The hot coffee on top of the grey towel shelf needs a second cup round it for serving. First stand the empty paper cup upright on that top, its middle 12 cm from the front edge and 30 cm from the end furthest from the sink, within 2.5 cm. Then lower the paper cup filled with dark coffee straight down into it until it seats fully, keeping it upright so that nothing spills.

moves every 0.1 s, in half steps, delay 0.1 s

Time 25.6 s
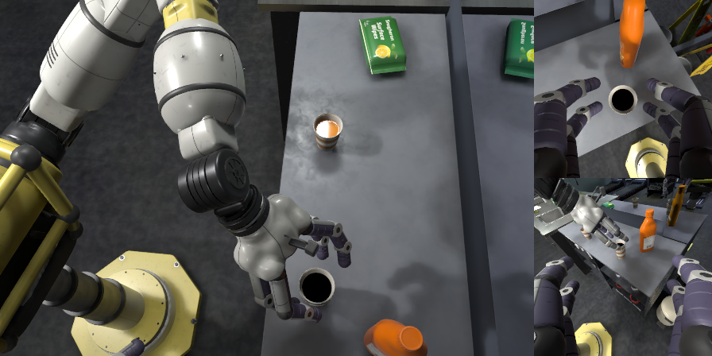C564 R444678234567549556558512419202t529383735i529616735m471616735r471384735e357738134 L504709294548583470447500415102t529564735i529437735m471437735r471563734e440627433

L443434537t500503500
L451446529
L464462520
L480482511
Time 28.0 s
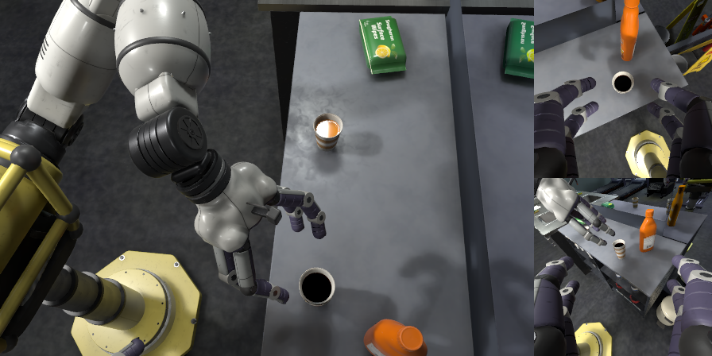C564 R444678234567549556558512419202t529383735i529616735m471616735r471384735e357738134 L492694302547583471447500415114t529570734i529430735m471431735r471570734e430622442

done
